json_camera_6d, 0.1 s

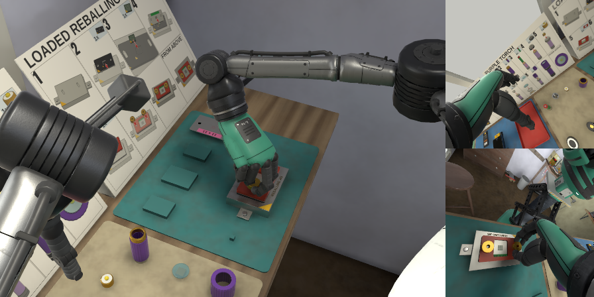R 56 58 861, -4 73 68, 63 54 -55, 17, tips 14 30 124, 24 62 125, 5 62 125, -10 43 56, -22 42 51. L -199 97 483, -3 73 68, 87 35 -34, 96, tips 15 12 123, 21 -106 124, 4 -106 125, -13 -107 122, -28 -104 102. Base. Camera 1508, 3 -73 -68
{"right": {"position": [0.056, 0.058, 0.861], "rotation": [0.773, -0.411, 0.483, 0.633, 0.545, -0.550], "gripper": 0.017, "thumb": [0.014, 0.030, 0.124], "index": [0.024, 0.062, 0.125], "middle": [0.005, 0.062, 0.125], "ring": [-0.010, 0.043, 0.056], "little": [-0.022, 0.042, 0.051]}, "left": {"position": [-0.199, 0.097, 0.483], "rotation": [0.484, -0.586, 0.650, 0.875, 0.349, -0.336], "gripper": 0.096, "thumb": [0.015, 0.012, 0.123], "index": [0.021, -0.106, 0.124], "middle": [0.004, -0.106, 0.125], "ring": [-0.013, -0.107, 0.122], "little": [-0.028, -0.104, 0.102]}, "base": [0.000, 0.000, 0.000]}

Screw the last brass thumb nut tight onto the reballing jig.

{"right": {"position": [0.056, 0.060, 0.863], "rotation": [0.774, -0.411, 0.482, 0.632, 0.545, -0.550], "gripper": 0.002, "thumb": [0.016, 0.044, 0.121], "index": [0.023, 0.054, 0.124], "middle": [0.005, 0.056, 0.123], "ring": [-0.010, 0.043, 0.056], "little": [-0.021, 0.041, 0.051]}, "left": {"position": [-0.198, 0.097, 0.483], "rotation": [0.484, -0.586, 0.651, 0.875, 0.349, -0.336], "gripper": 0.096, "thumb": [0.015, 0.012, 0.123], "index": [0.021, -0.106, 0.124], "middle": [0.004, -0.106, 0.125], "ring": [-0.013, -0.107, 0.122], "little": [-0.028, -0.104, 0.102]}, "base": [0.000, 0.000, 0.000]}
